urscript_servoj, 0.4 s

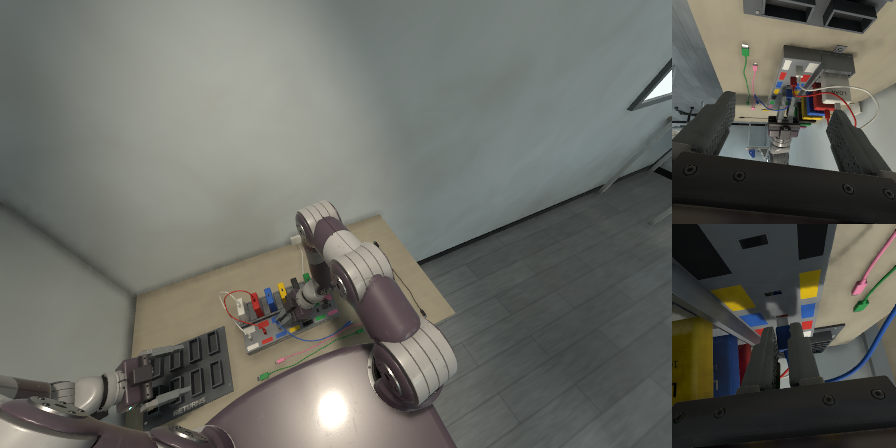R joints -9 73 11 103 -75 -47 -10, 369 19 62, -1 71 -70, -100 -1 0, 15. L joints 50 29 43 99 -133 -49 -2, 298 281 192, 15 -67 -73, 99 8 13, 94. Torso joints 847. Base. Camera 15 -29 914, 61 -26 -75, -39 -92 0
servoj([-0.1531, 1.2753, 0.1935, 1.8011, -1.3062, -0.8199, -0.1825]) # right
rq_move(215) # right
servoj([0.8713, 0.5045, 0.7539, 1.7325, -2.3243, -0.8487, -0.0378]) # left
rq_move(0) # left
set_torso([0.847])
set_base([0.000, 0.000, 0.0000])

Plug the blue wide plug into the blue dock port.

servoj([-0.1579, 1.2993, 0.1959, 1.7790, -1.2919, -0.8133, -0.1824]) # right
rq_move(255) # right
servoj([0.8705, 0.5057, 0.7531, 1.7313, -2.3245, -0.8493, -0.0362]) # left
set_base([0.000, 0.000, -0.0001])
